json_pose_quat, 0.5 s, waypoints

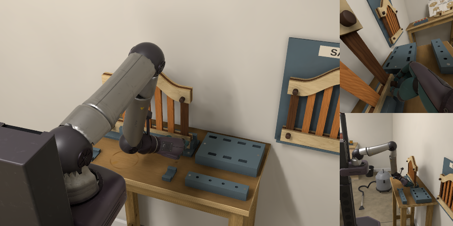R 617 -87 849, 85 -4 -53, -5 -100 0, 7, tips 15 31 124, 15 62 126, 7 45 63, -10 42 56, -22 42 51. Base. Camera -539 -475 1761, 79 29 -54, 34 -94 -2
{"arm": {"position": [0.617, -0.087, 0.849], "rotation": [0.011, 0.874, -0.021, 0.486], "gripper": 0.007, "thumb": [0.015, 0.031, 0.124], "index": [0.015, 0.062, 0.126], "middle": [0.007, 0.045, 0.063], "ring": [-0.010, 0.042, 0.056], "little": [-0.022, 0.042, 0.051]}, "base": [0.000, 0.000, 0.000]}

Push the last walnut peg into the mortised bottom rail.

{"arm": {"position": [0.576, -0.089, 0.863], "rotation": [0.013, 0.891, 0.001, 0.455], "gripper": 0.016, "thumb": [0.015, 0.026, 0.124], "index": [0.015, 0.069, 0.126], "middle": [0.006, 0.044, 0.072], "ring": [-0.010, 0.041, 0.063], "little": [-0.021, 0.039, 0.058]}}
